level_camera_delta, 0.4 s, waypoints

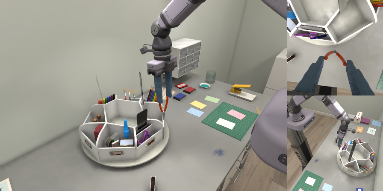R 82 393 663, 8 99 -7, 70 -1 72, 51. Camera 666, -1 50 87, 100 1 0

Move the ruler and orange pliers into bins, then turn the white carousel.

R470500494500500501498
